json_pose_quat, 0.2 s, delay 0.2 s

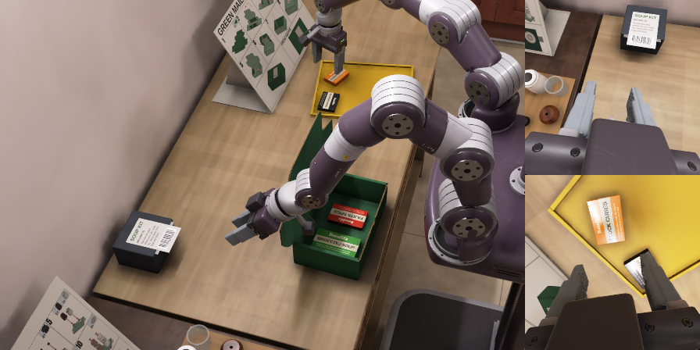R 521 -438 92, 3 -1 -100, -92 39 -3, 67. L 519 289 222, 73 17 -67, 8 -98 -16, 40. Base. Camera 61 1154 1489, 27 -61 -75, -94 -33 -7
{"right": {"position": [0.521, -0.438, 0.092], "rotation": [0.007, -0.552, 0.834, -0.012], "gripper": 0.067}, "left": {"position": [0.519, 0.289, 0.222], "rotation": [0.089, -0.913, -0.003, -0.398], "gripper": 0.040}, "base": [0.000, 0.000, 0.000]}

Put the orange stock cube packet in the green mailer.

{"right": {"position": [0.513, -0.459, 0.073], "rotation": [0.001, -0.548, 0.836, -0.005], "gripper": 0.061}}
